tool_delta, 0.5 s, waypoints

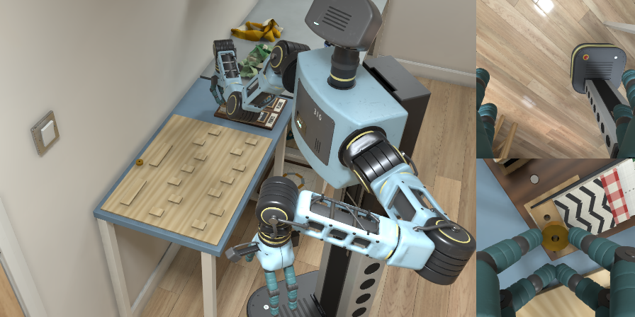R -37 1226 1687, -1 100 -1, 66 0 -75, 19, tips 18 -18 131, 19 17 131, -19 6 128, -19 -6 127. L 77 891 633, 0 100 0, -35 0 94, 112, tips 19 66 131, 19 -66 131, -19 -66 131, -19 66 131. Base. Camera 1288, 1 67 74, 100 -2 0

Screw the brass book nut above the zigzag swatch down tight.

R501497499500501523513t501494500i500507500m500515503r500486503 L500500500500500500500 B500500500
